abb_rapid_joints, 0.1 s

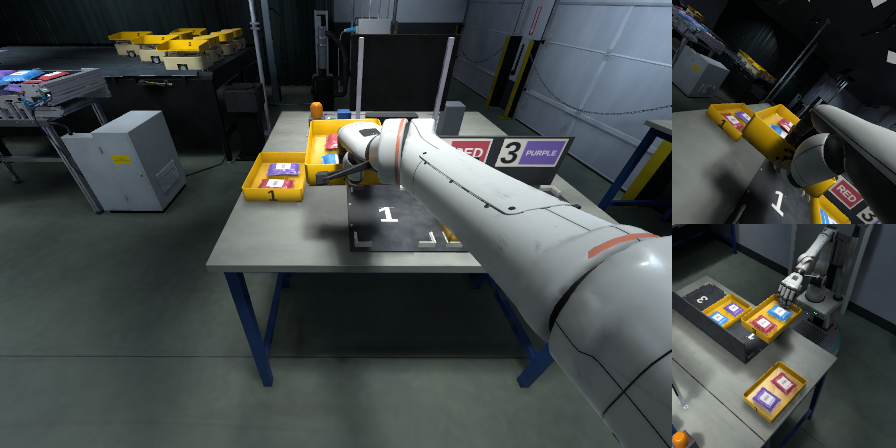R joints -10 -19 116 -3 20 -11, 621 126 240, 47 6 -88, 86 21 47, 0, tips 22 60 175, 28 81 177, 5 76 177, -18 74 172, -40 78 154. Torso joints 339. Base. Head 0 38. Camera 27 157 568, 79 0 -62, 0 -100 0
MoveAbsJ [-10.4,-18.5,116.3,-2.7,20.0,-10.5], vmax, fine, tool0;
g_MoveTo 0.0;
Set_thumb [21.8,59.7,175.2];
Set_index [28.4,81.1,177.0];
Set_middle [4.8,75.8,177.4];
Set_ring [-17.9,73.8,171.8];
Set_little [-40.2,77.6,154.3];
Set_torso [338.5];
Set_base [0.0,0.0,0.0];
Set_head [0.0,37.9];

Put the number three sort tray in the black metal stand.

MoveAbsJ [-3.3,-19.5,118.3,18.5,19.4,-34.0], vmax, fine, tool0;
Set_thumb [24.0,93.8,159.2];
Set_index [28.7,61.7,169.3];
Set_middle [6.0,65.8,172.3];
Set_ring [-17.3,70.3,170.1];
Set_little [-39.8,76.7,154.0];
Set_base [0.1,-0.2,0.0];
Set_head [0.1,38.0];
